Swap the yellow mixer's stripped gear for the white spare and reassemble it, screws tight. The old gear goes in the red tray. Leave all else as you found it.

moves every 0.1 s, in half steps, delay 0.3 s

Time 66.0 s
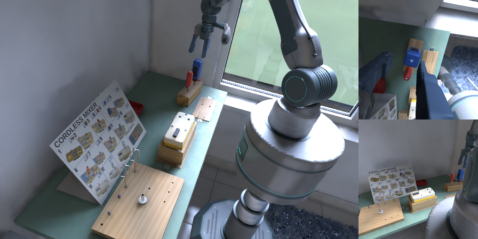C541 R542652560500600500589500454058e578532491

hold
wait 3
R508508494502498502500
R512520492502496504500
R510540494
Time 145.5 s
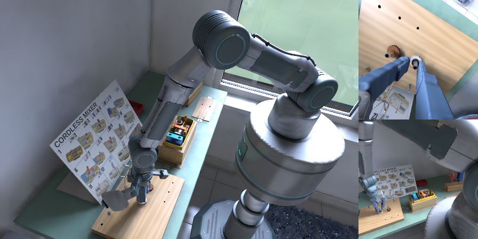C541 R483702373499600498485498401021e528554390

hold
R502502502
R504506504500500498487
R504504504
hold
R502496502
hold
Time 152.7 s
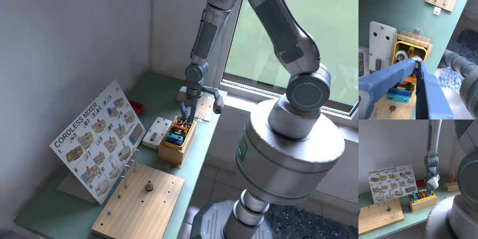C541 R526684465502600500595498468010e548528455

R502510498
R502508498
R500508498
R500506498
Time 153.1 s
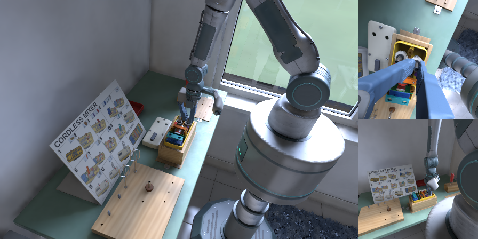C541 R526686465502600500595498468010e546530455

hold
R502500498
hold
hold
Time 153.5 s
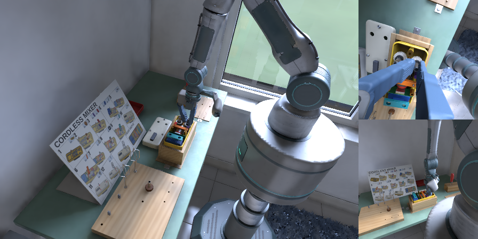C541 R526688465502600500595498468010e545531456

R502498500500500500507
hold
hold
hold
R502498498
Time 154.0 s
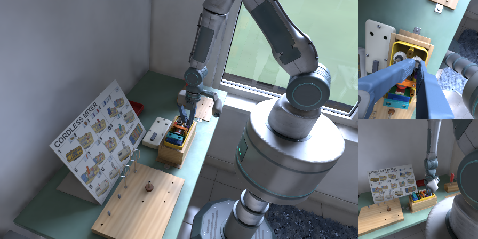C541 R526688465502600500595498468016e545531456

R504498496
R506498496
hold
hold
R502478500
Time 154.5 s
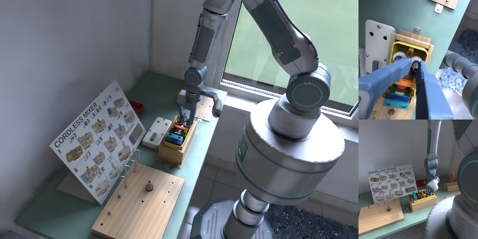C541 R527688465502600500595498468017e545531456

R502458498500500500540
R500440490500500500540
R498438480498500498540
R491460456498500496539
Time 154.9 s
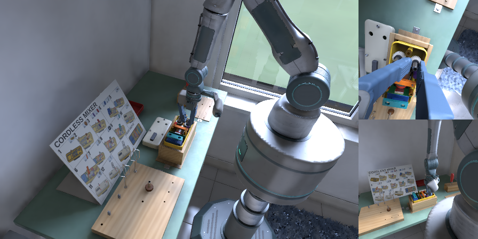C541 R527685465502600500595498468017e548527455

R482488432498500492500
R476506413498500490500
R476510405496500490500
R482510412496500492500
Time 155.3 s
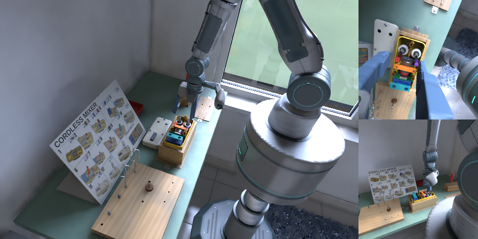C541 R526676458504600499595496468077e551522446

R484508430496500494500
R493510456
R495510478498500498500
R500504492
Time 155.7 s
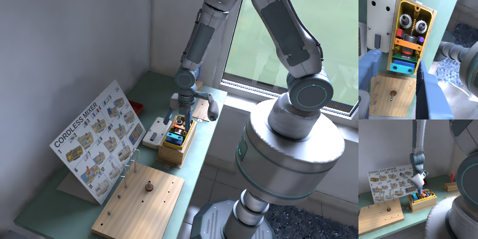C541 R520678439511599497594488468077e545525435

hold
hold
hold
hold
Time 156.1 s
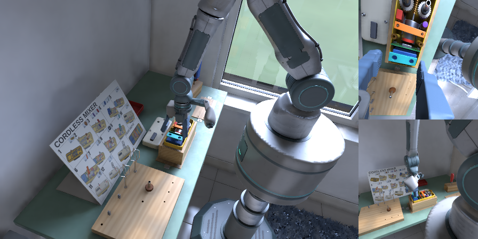C541 R519680435513599496594486468077e543526433

R502500500
hold
hold
hold
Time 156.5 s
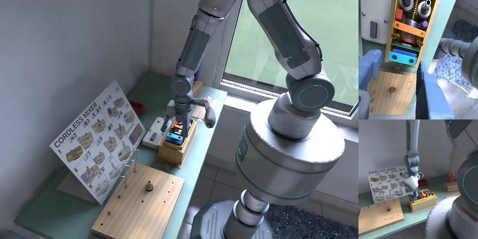C541 R519680435513599496594486468077e543526433

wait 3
R500512502
R500526502
R498526502
R496516502
R498506500
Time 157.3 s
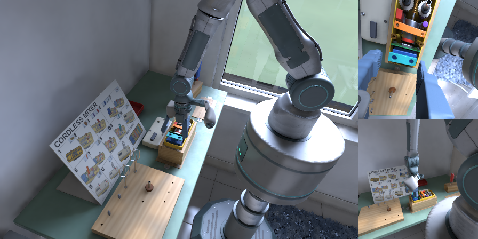C541 R519682435513599496594486468077e541529433

hold
R502498500
R502498500500500502487
hold
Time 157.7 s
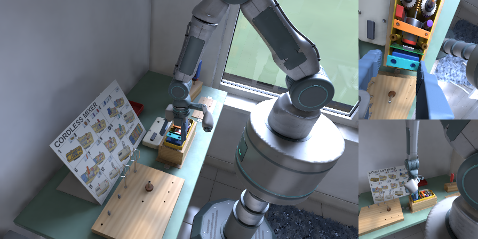C541 R518686435513599496594486468077e539531434

hold
hold
hold
hold
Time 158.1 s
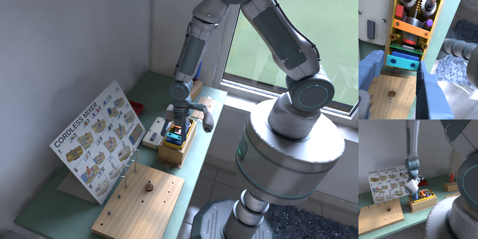C541 R518686435512599496594487468067e539531434

R502484502500500500496
R504470508
R511472524
R519486546
R526496569
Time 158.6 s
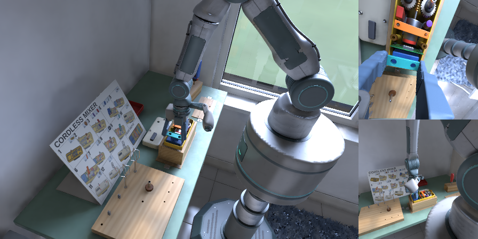C541 R518683436512599496594487468067e541528434

R530498583
R532500579
R528500567
R519498546
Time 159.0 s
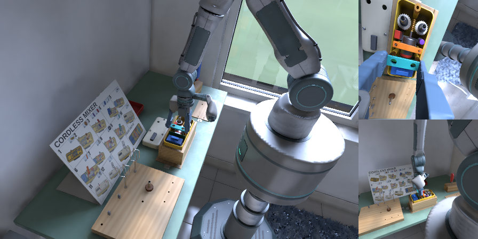C541 R523681450512599495594487468067e545527444

R511498528
hold
R502498502
R502498498500500500500
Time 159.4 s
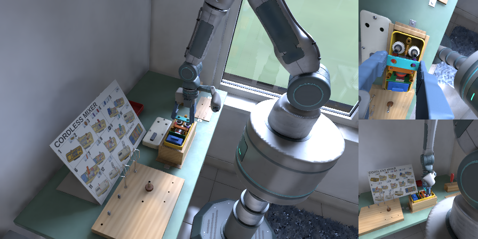C541 R527681461512599496594487468067e547527452

hold
hold
hold
hold
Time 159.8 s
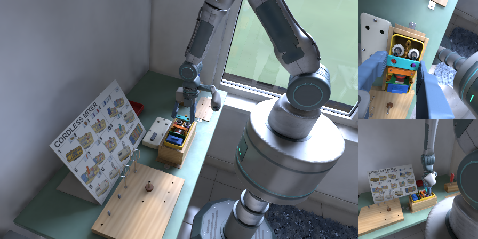C541 R527682461512599496594487468067e547527452

hold
R500498496
hold
hold
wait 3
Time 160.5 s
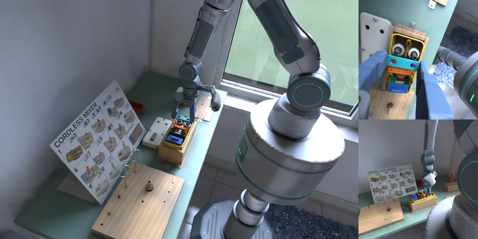C541 R527682461512599496594487468067e547527452

hold
R506498508502500504500
R508498516502500508500
R508498516502500510500
R506498512502500506500
R504498506502500504500
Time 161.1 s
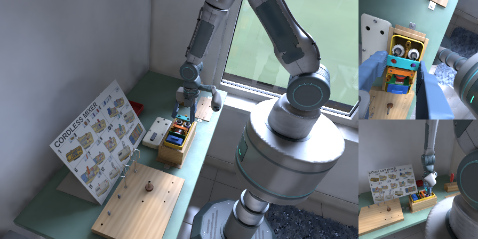C541 R528682463509599496594490468067e548527453

hold
hold
hold
R502502498
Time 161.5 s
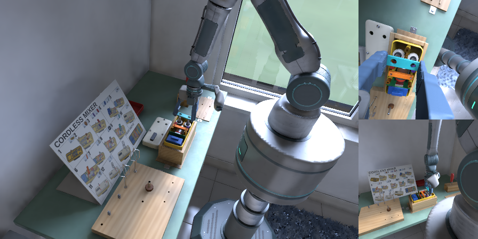C541 R528682465506600498594494468067e550526454

R502506498
R502508498
R500506498
R500502500
R502500500
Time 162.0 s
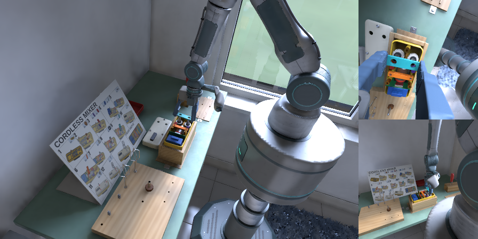C541 R528683464506600498594493468067e549527455

R502498498
hold
hold
hold
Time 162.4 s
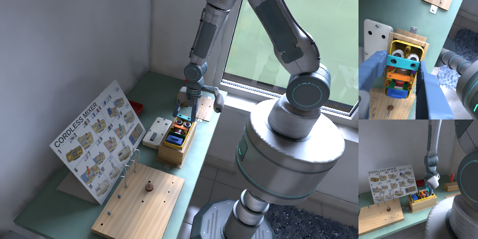C541 R528684465506600498594494468067e548528455

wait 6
R502496500
R502494500
R502494500
hold
hold
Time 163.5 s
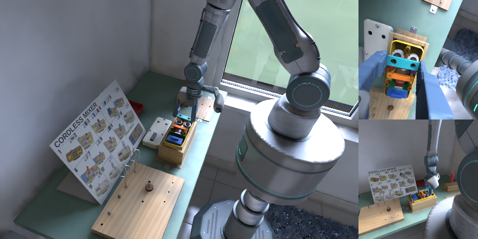C541 R528683465506600498594494468067e548527455

hold
R502500498
R502502498
hold
R500502500
R502504500
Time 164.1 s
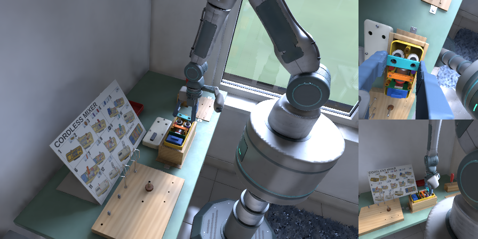C541 R528684465506600498594494468067e548528455

R502506498500500498500
R502498498500500500500
hold
hold
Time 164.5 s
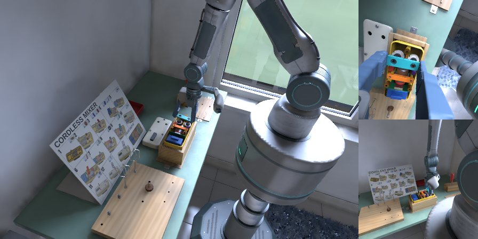C541 R528684465506600498595494468067e548528455

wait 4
R502498498
hold
hold
hold
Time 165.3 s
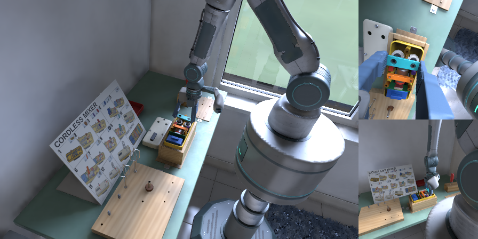C541 R528684465506600498594494468067e548528455

R502496498
R502494498
R502494498502500500500
hold
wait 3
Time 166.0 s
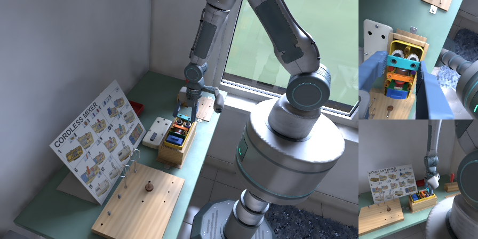C541 R528684465506600498594494468067e548528455

R502500498
R502504498
R502506498500500498500
R502504498498500494500
R502498498500500500500
hold
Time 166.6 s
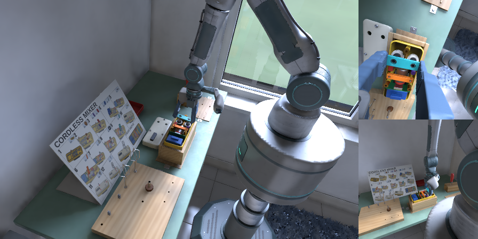C541 R528685465506600499594494468067e547528455

hold
hold
hold
hold
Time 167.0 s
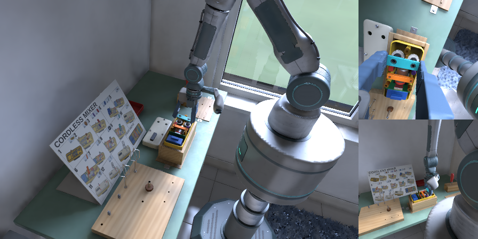C541 R528685465506600498594494468067e547528455

R502498498
R502504498500500498500
R502508498498500496500
R502508500498500494500
R502508500
R502510498500500496500
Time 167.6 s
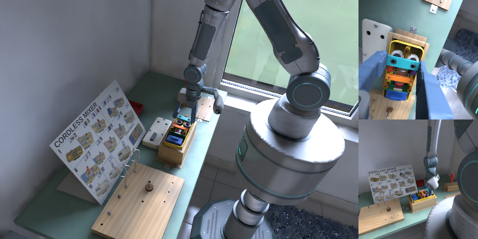C541 R528686464508600498594492468067e546530455

R502510498498500496500
R502506498498500496500
hold
hold
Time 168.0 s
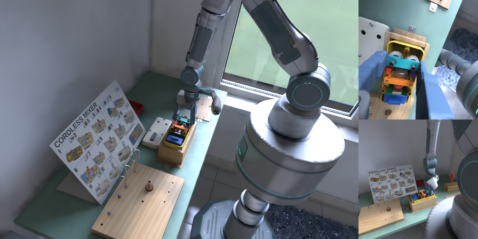C541 R528688465511599497594488468067e544532456

R502498498500500500510
R500498500
hold
hold
hold
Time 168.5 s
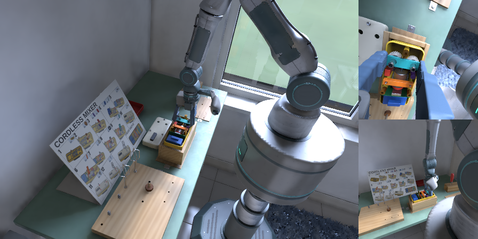C541 R529689464512599496594487468067e544533456

R504496498
hold
R504498496
hold
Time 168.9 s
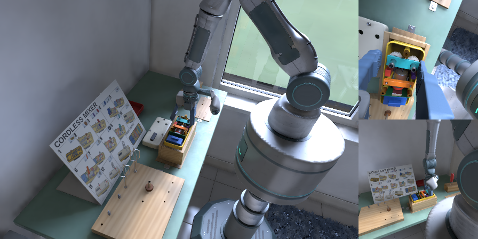C541 R528689465512599496594487468077e544533456

R502498498
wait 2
R502486498
R502468498
R500446498
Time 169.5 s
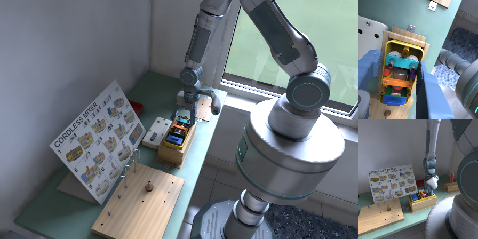C541 R529689464512599496594487468077e544533456

R498430498500504500485
R486440492502518500500
R468468487502536500500
R450492483502552502500
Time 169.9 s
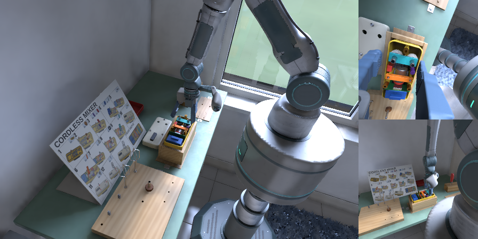C541 R528680464512599496594487468077e551525453

R442502481502560502500
R442506479502562502500
R442506479502562502500
R440506479502562502500
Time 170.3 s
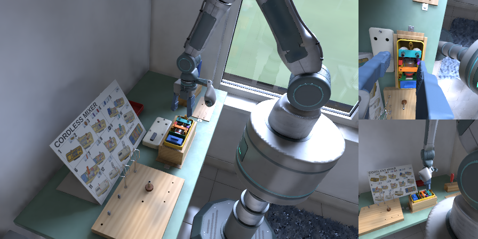C541 R520675462510599494580489441062e550524450

R440508479502564502500
R440514479504564502500
R440524479504562504500
R440542479502562504500
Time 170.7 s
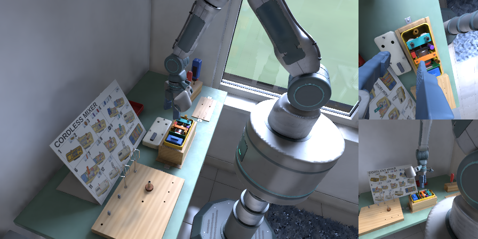C541 R507676457507599492544490411062e544528447

R442560481502560504500
R450566485502554504500
R460560487502544502500
R474546491502530502500
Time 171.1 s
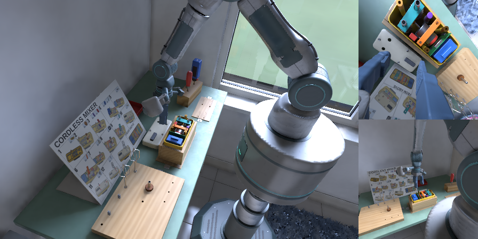C541 R493684453502600492497492400062e535538445

R488530494502514502500
R496516500
R500504500500500502500
R502498500500500502500
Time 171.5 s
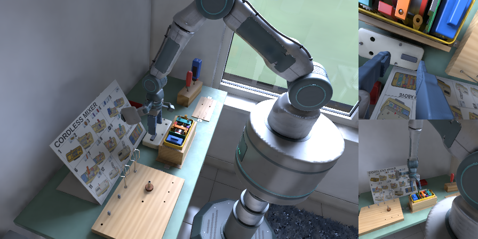C541 R485696450500600493469494405062e528547444

hold
hold
hold
hold
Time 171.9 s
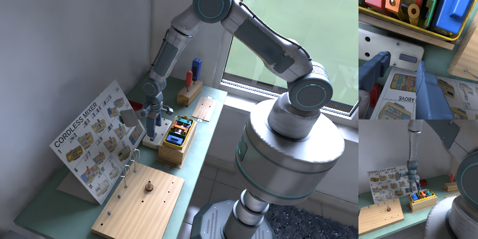C541 R485698450499600494468493405062e528548444

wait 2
R502510500500500502500
R502526498
R502536498500500502500
R502538500500500502500
R504528502
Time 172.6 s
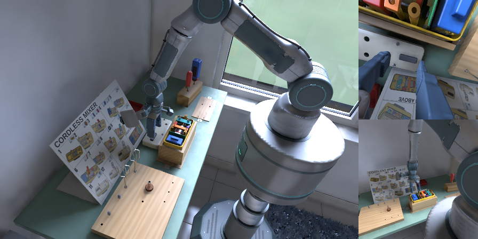C541 R485701450498600494468493405062e527550445

R504516504
hold
hold
hold
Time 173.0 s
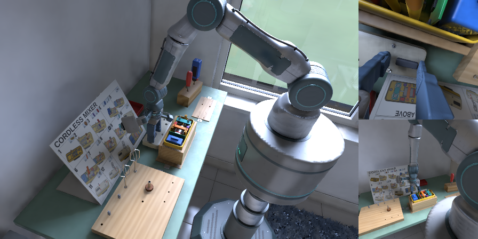C541 R485707451497600494468493405062e524555446

R500498500500500500460
R500498500500500500460
R502498500500500500460
hold
R502498500500500502460
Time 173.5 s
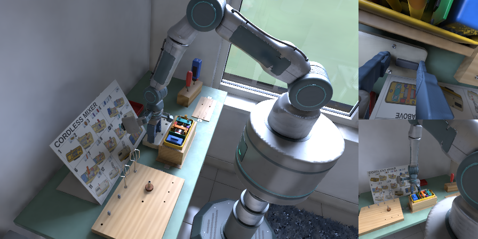C541 R485708451497600494468493405062e524556446

R502498498500500500490
R502498498500500500490
R502498500500500500490
hold
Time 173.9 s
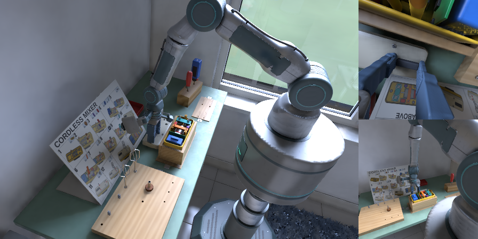C541 R485708451497600494468493405048e524556446

hold
hold
hold
hold
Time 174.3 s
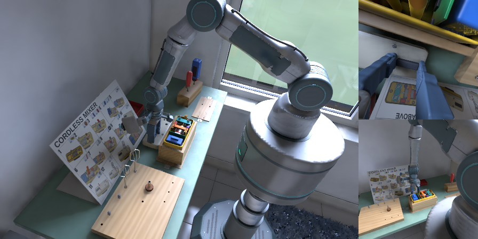C541 R485708451497600493469493405048e524556446

R500478498
R500454500
R502426500
R506406500
R506396498
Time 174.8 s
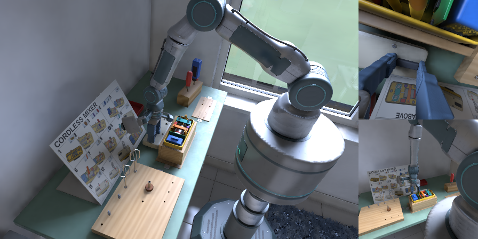C541 R485705451497600493468493405048e526552445

R512400496
R528408487
R548420479
R571446472500500498500
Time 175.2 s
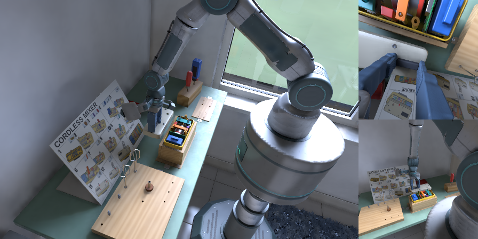C541 R486685451496600493469493405048e536536443

R585472468
R581492468
R569500472500500496500
R548506481
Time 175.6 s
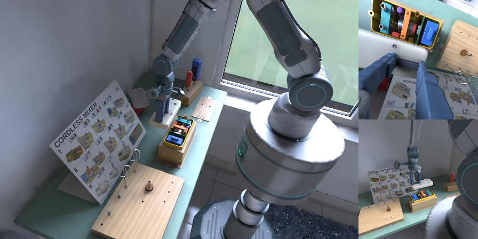C541 R498671446497600493468493405048e548523439

R526508489
R512506496
hold
hold
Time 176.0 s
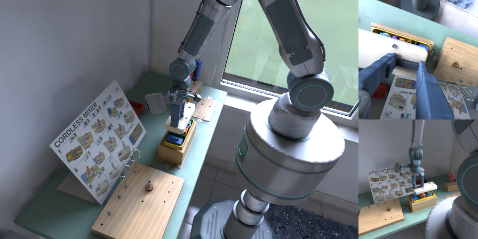C541 R510671441498600493468493405048e550521437

hold
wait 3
R498500486
R493502474
R493506472
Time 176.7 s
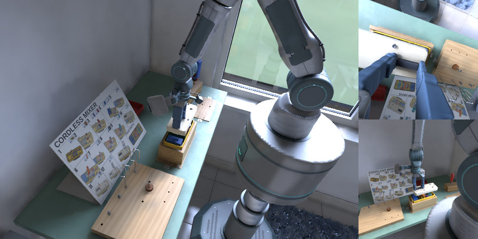C541 R511672441498600493468493405048e550521437

R495510476
R500512486
R502512496
R502506502
